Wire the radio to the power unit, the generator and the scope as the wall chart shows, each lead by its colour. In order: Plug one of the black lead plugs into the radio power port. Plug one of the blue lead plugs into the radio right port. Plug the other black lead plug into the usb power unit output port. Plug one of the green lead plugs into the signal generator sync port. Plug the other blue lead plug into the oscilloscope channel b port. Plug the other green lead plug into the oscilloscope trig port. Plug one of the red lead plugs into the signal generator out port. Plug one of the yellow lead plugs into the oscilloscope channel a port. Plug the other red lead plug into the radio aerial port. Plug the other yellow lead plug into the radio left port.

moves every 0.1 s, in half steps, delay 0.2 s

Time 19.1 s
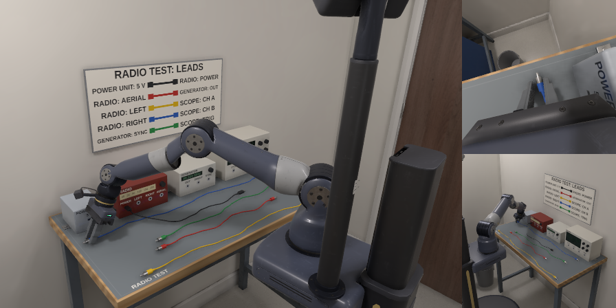C522 R392687508468590471433500574021e483592506

R502498500
hold
hold
hold
hold
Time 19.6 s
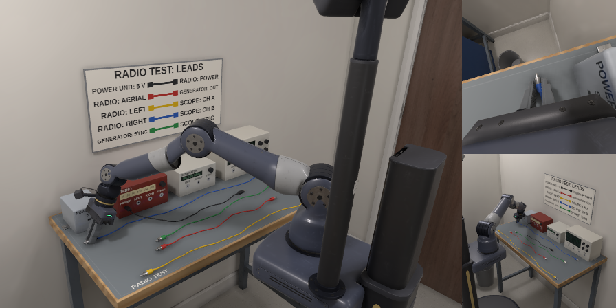C522 R393687508468590471433500574013e483592506

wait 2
R508478499500506500500
R516454499500514500500
R524434500500524500500
R529424506500532500500
R527420516500536500500
R528420524500538500500
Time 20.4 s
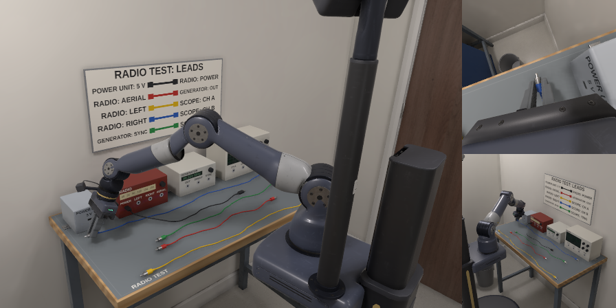C522 R395679508465590475441500581013e486581504

R533424532500538500500
R539430537500540500500
R547436540500540500500
R555448542500538500500
R562458549500538500500
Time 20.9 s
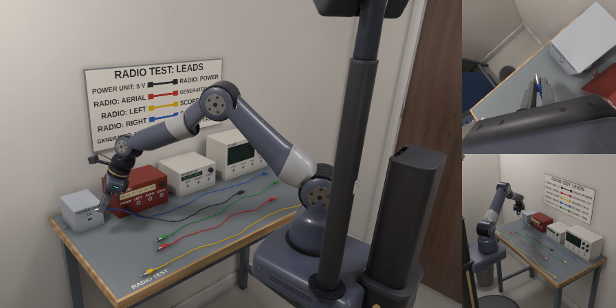C522 R403659515458590489474499596013e498561502

R568472553500538500500
R568486553500538500500
R568496555500538500500
R567508559500538500500
R561520561500538500500
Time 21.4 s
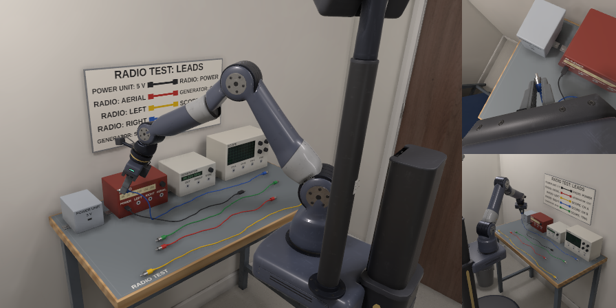C522 R417649526457590503506500600013e511548502

R553534560500538498500
R543546559500540500500
R530558554500538500500
R520564551500538500500
R510568547500538500500
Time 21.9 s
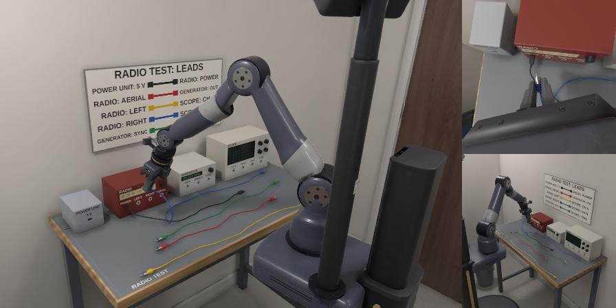C522 R434657544461590519544500590013e514546507

R501566540500536502500
R500554528500528502500
R499538518500520500500
R499522510500512500500
R498512506
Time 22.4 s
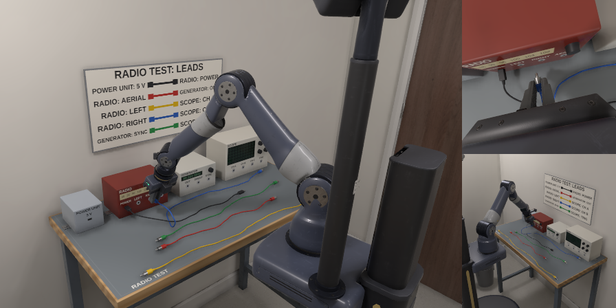C522 R436673555469590530569500572013e505557513

hold
hold
hold
R504500500
hold
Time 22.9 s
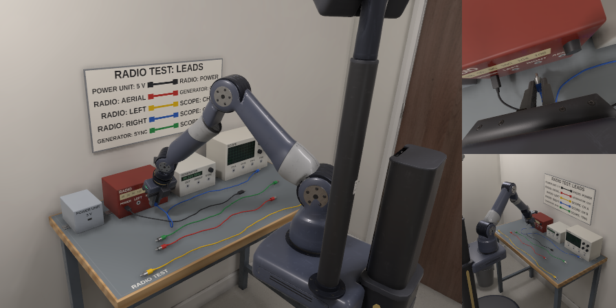C522 R436678557471590532574500567013e503560514

R502498500
hold
hold
hold
hold
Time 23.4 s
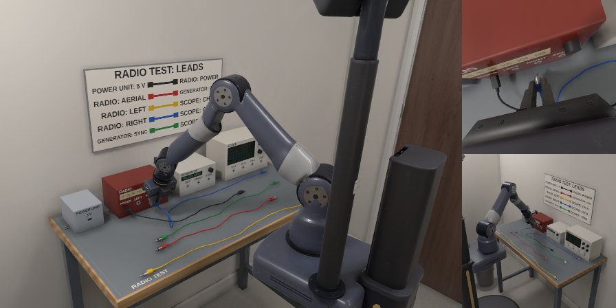C522 R436678557471590532574500567013e503560514

hold
hold
hold
hold
R502500502
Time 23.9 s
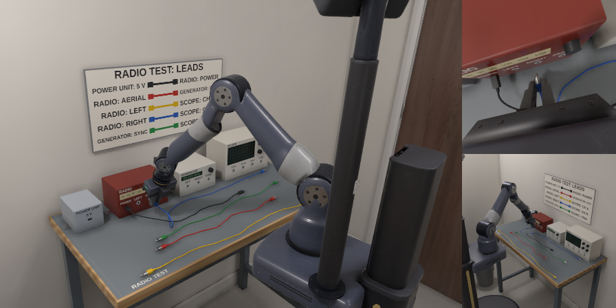C522 R436678557471590532574500567013e503560514

R503500510
R502502520
R498502522
R495500518
R495498514
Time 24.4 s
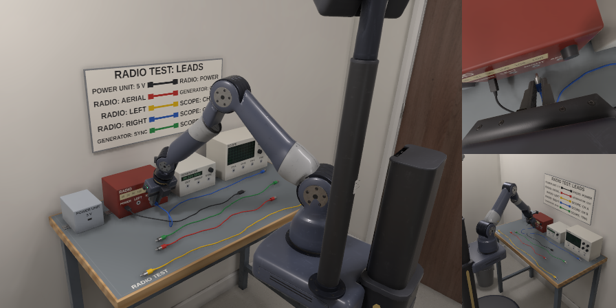C522 R436678560471590532574500567013e503561515

R495498510
R493498509
R493498513502500502500
R489498517
R485498519
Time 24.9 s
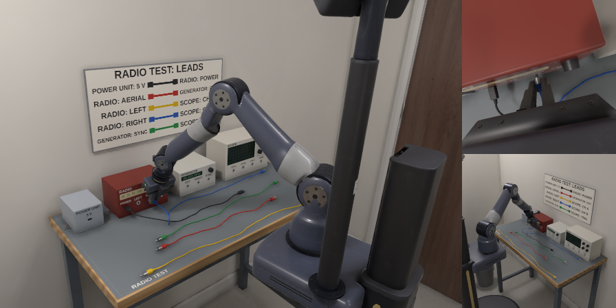C522 R433678563471590532574500567013e502563517

R482498521504502504500
R484498521
R482498521504500506500
hold
hold
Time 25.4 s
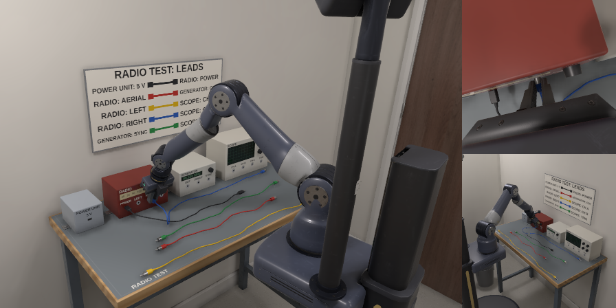C522 R432678564472590532574499567013e501565518

R491498513504500506500
R496498504502500504500
R502498500
R504498498500500502500
R504498498500500500500
hold
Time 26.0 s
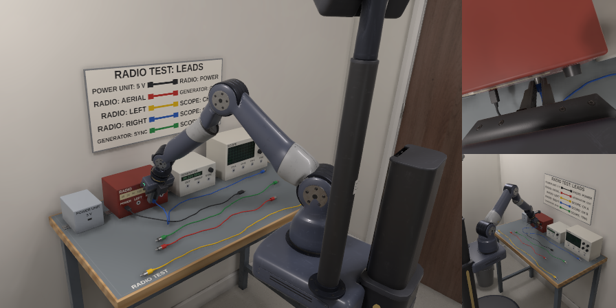C522 R432678564471590532574500567013e502564518

hold
R504498498500500500518
hold
R504498498
hold
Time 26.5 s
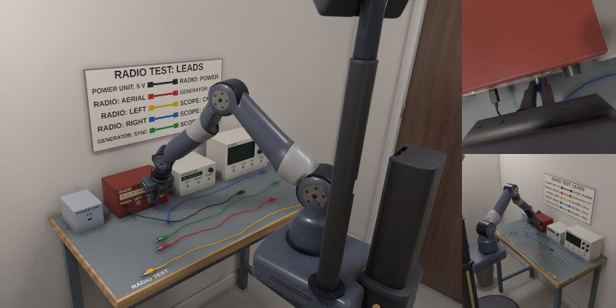C522 R432678564471590532574500567013e502564518

hold
hold
R510488497500502500500
R523472490500504500500
R541462491500514500500
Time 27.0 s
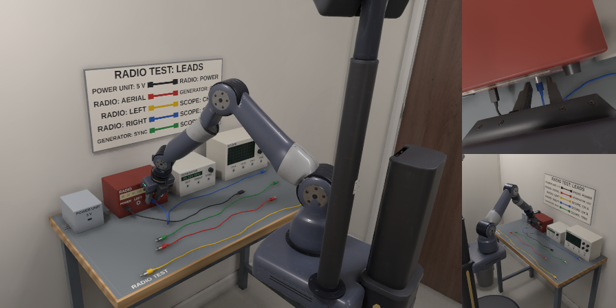C522 R433678564471590532574500567031e502564517

R560458501500526502500
R571464515500534502500
R576472524500538500500
R579480530500538500500
R579484536502538500500
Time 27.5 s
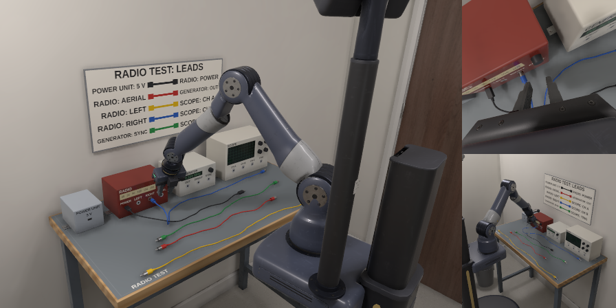C522 R445670564476590537585501553031e509554515

R579488540502538500500
R575492542500538500500
R578494544500538500500
R576496544502538500500
R576498544502538500500
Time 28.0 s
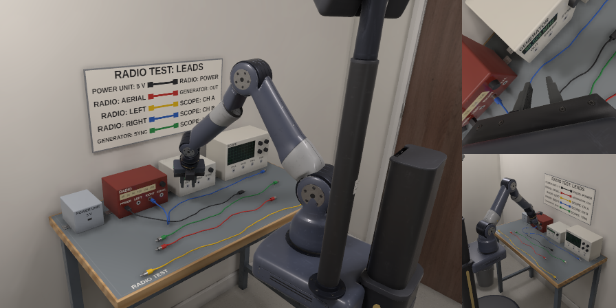C522 R467666574492590543599501516031e517549517

R576500544500538500500
R578502546500538500500
R576504546502538500500
R576506544502538498500
R574508542502538498500
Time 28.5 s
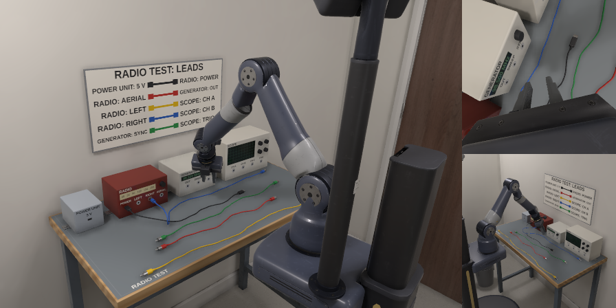C522 R487666587508589544598501481031e522548523

R574512542502538500500
R573516540502538500500
R571522539500538500500
R567528535500536500500
R554528528502530500500
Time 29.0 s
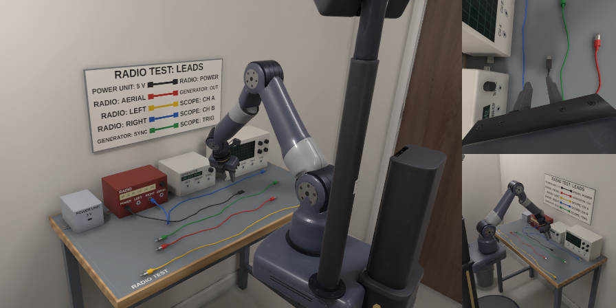C522 R507670598524589539585500448031e527551532

R540526519502524498500
R525518512500516498500
R514512505500508500500
R506504502
hold
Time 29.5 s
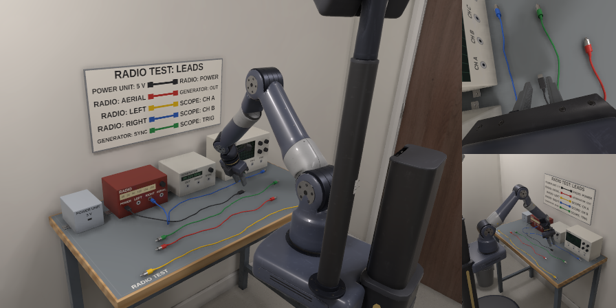C522 R518676604533589533571500430031e528557540

R502500498500500500500
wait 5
R500500498
hold
R500498500
hold
hold
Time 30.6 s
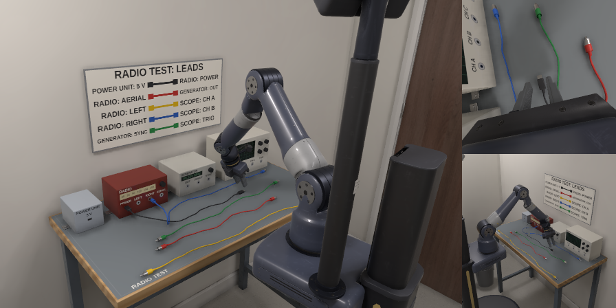C522 R519677604533589533571500429031e528558541

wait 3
R502512496
R500528494
R500536496
R500534498500502500500
R502528498
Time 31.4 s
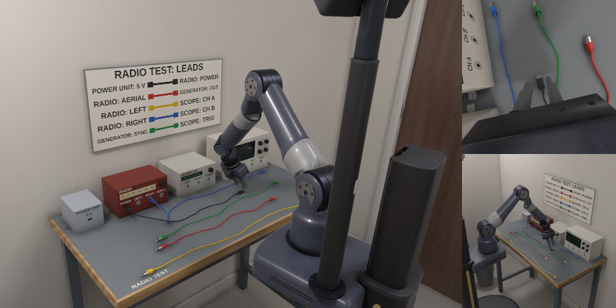C522 R518680603533589533571500429031e527560542

R502520498
hold
R500502500
hold
R502498500500500500476
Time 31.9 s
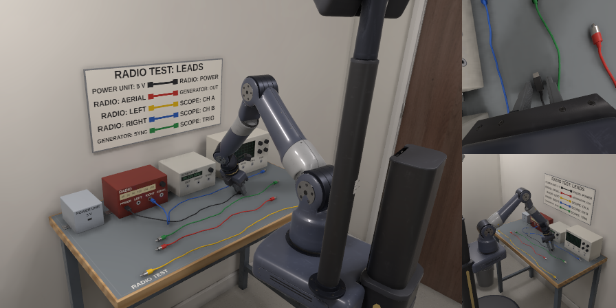C522 R518687603533589532570500429031e525564545

hold
hold
hold
hold
hold
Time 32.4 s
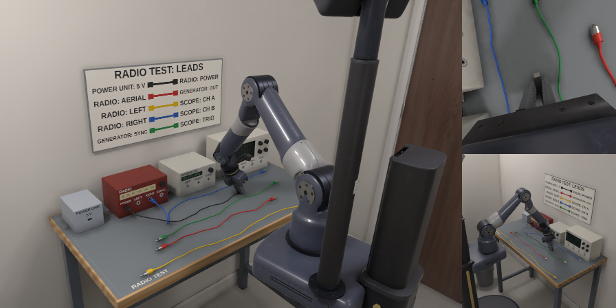C522 R518687603533589532570500429015e525564545

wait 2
R491478493502496500500
R483452485502490500500
R472430476500484500500
R461418469498480500500
R453416464500476500500
R445418458500474500500
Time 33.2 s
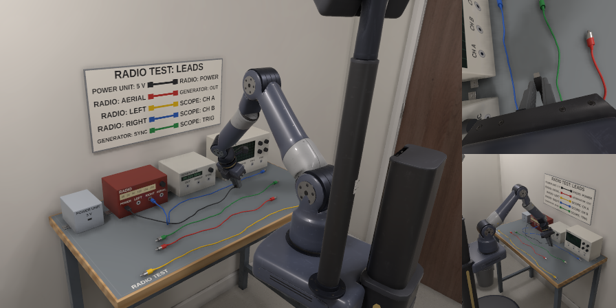C522 R513676600530588536576500435015e526558539

R440424452500474500500
R438430449500476500500
R434440447500476500500
R427444443500474500500
R425454442500474500500
